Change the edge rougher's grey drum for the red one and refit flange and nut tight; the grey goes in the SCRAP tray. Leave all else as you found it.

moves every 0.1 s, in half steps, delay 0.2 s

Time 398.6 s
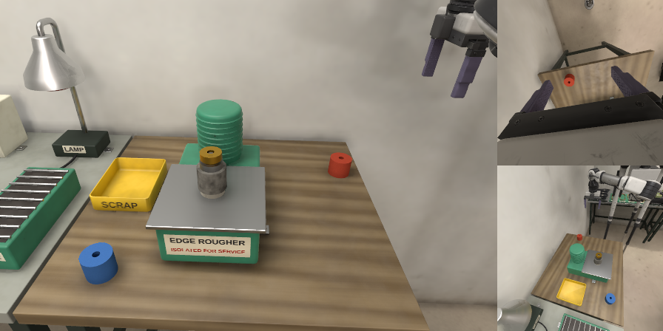C533 R593553401500600500499500400110e559506317

hold
B503498500
B509492500
B519484500
B528476500
B536469500
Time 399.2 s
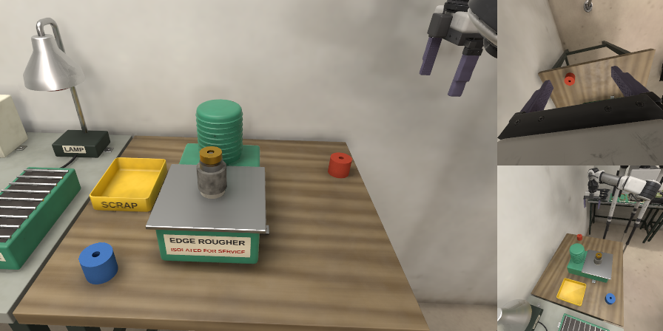C533 R590552403500600500499500400110e555506320

B542464500
B546461500
B547460500
B546461499
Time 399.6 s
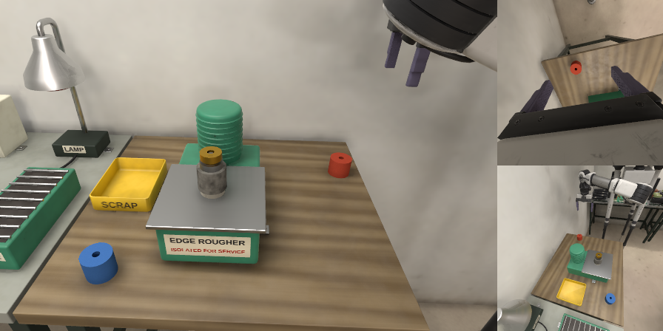C533 R573553418500600500499500400110e539506335

B542464499
B537468500
B530474500
B522482500
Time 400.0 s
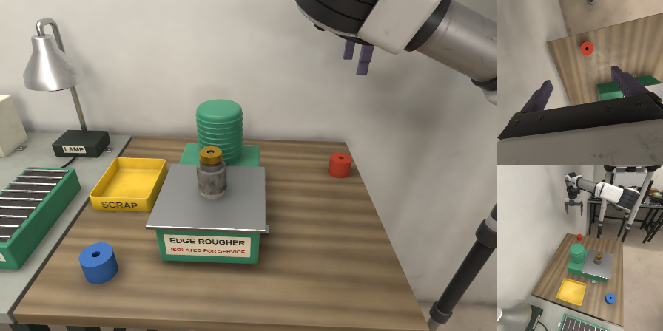C533 R554553435500600500499500400110e521506350

B512490500
hold
hold
hold
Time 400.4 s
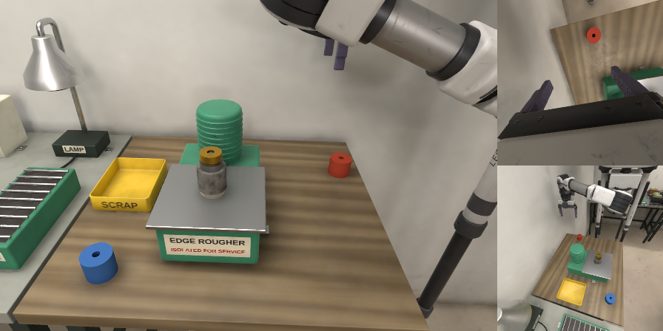C533 R549553439500600500499500400110e515506356

hold
hold
hold
hold
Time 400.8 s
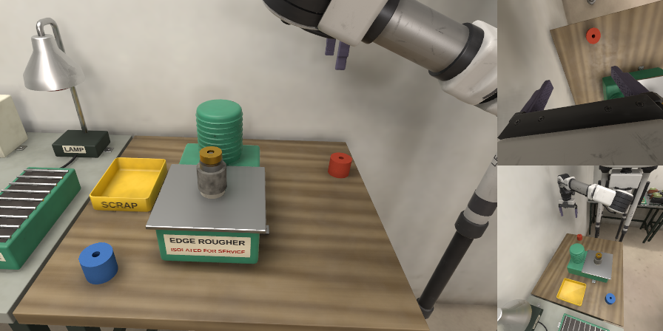C533 R550553439500600500499500400110e515506355

R492502492500502500460
R482504480500504500460
R465506462500506500460
R448508448500508500500
R434510435500510500500
